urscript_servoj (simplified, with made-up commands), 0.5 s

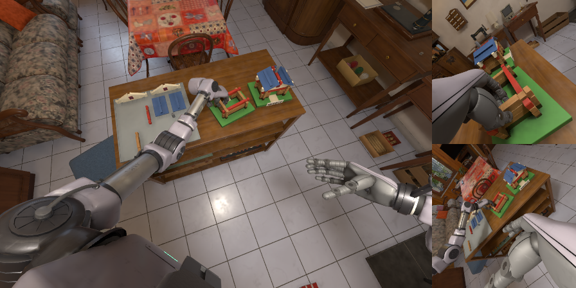R joints -35 128 120 12 36 167, 399 -174 427, -50 80 -33, 77 24 -59, 96, tips 15 -12 123, 26 105 124, 5 106 125, -16 106 122, -40 102 103. L joints 41 6 51 31 -60 -43, 686 264 100, 6 -4 -100, -85 53 -7, 13, tips 15 -33 124, 22 -62 125, 5 -61 126, -12 -43 56, -28 -40 50. Torso joints 770. Base. Head 30 69. Camera 209 28 837, 32 18 -93, 50 -87 0
right: servoj([-0.6132, 2.2360, 2.0975, 0.2014, 0.6251, 2.9165])
right: rq_move(0)
right: set_thumb([0.015, -0.012, 0.123])
right: set_index([0.026, 0.105, 0.124])
right: set_middle([0.005, 0.106, 0.125])
right: set_ring([-0.016, 0.106, 0.122])
right: set_little([-0.040, 0.102, 0.103])
left: servoj([0.7193, 0.1092, 0.8832, 0.5483, -1.0447, -0.7483])
left: rq_move(220)
left: set_thumb([0.015, -0.033, 0.124])
left: set_index([0.022, -0.062, 0.125])
left: set_middle([0.005, -0.061, 0.126])
left: set_ring([-0.012, -0.043, 0.056])
left: set_little([-0.028, -0.040, 0.050])
set_torso([0.770])
set_base([0.000, 0.000, 0.0000])
set_head([0.5212, 1.1990])

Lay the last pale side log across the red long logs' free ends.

left: servoj([0.6994, 0.1151, 0.9712, 0.5360, -1.1035, -0.7102])
left: rq_move(192)
left: set_thumb([0.015, -0.028, 0.124])
left: set_index([0.023, -0.067, 0.125])
left: set_middle([0.005, -0.066, 0.126])
left: set_ring([-0.012, -0.041, 0.065])
left: set_little([-0.027, -0.038, 0.059])
